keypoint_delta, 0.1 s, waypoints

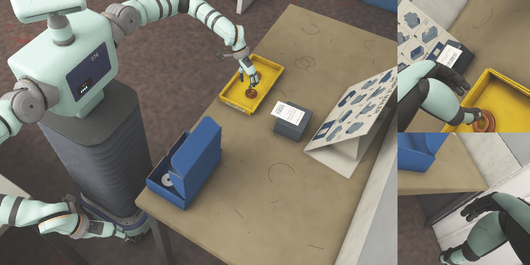R -253 1020 326, 7 100 -1, 100 -7 -5, 62, tips 13 2 105, 18 76 106, 4 77 105. L 199 1054 966, 2 100 -1, -70 2 71, 32, tips 13 -17 105, 18 -62 105, 3 -62 105. Base. Camera 2063, 0 83 56, 100 0 0

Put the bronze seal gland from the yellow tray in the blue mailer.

R501500500495500501504500500t500500500i500500500m500500500 L510512504511501501487500493t500498500i500503500m500500500 B500499500
